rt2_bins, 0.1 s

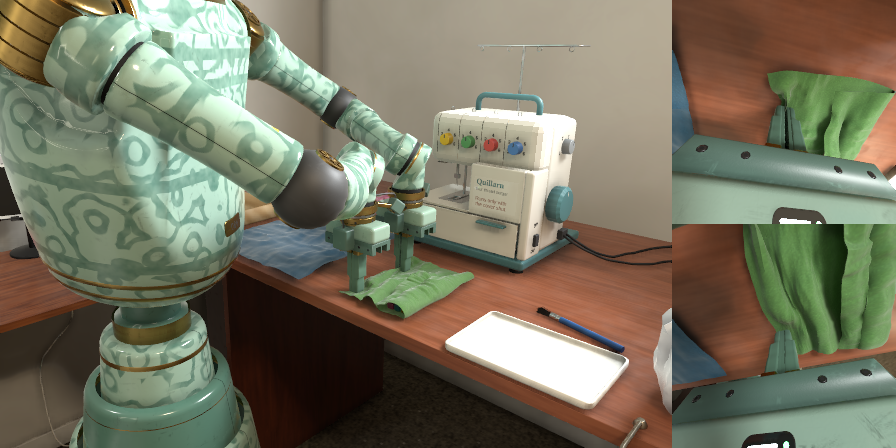R 328 128 13, 1 -1 -100, 84 -55 1, 0. L 401 242 13, 0 0 -100, 84 -55 0, 2. Base. Camera 459 -761 416, -18 93 -31, 98 19 0

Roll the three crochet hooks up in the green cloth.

0 128 128 128 128 128 128 255 128 128 128 128 128 128 246 128 128 128
